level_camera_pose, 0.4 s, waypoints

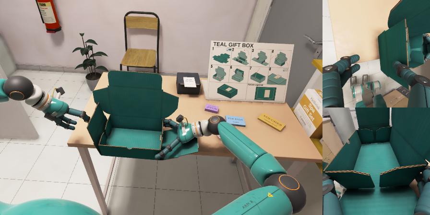R 11 625 527, -91 41 6, 7 3 100, 126, tips 0 -92 135, 12 90 136, -12 88 138. L -284 552 530, 49 84 24, 87 -46 -20, 72, tips 0 45 146, 12 -44 147, -12 -44 147. Base. Camera 667, 2 66 75, 100 -4 0
R503656382409541506507503600126t500500500i500500500m500500500 L429638383549584524587454480072t500500500i500500500m500500500 B500500500

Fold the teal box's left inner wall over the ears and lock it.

Rt500501501i500498501 L436636382546585525589458482072
